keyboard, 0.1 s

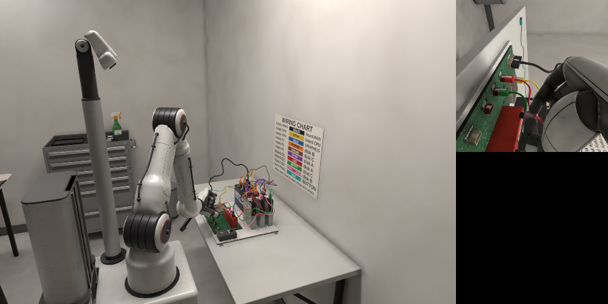R -60 716 1308, 70 58 43, -41 -17 90, 0, tips 25 51 154, 26 80 157, 9 64 89, -15 61 79, -31 59 72. Base. Camera 814, 0 29 96, 100 1 0

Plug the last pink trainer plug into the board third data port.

> a2 f9 w1 k2 e1 l2 x1
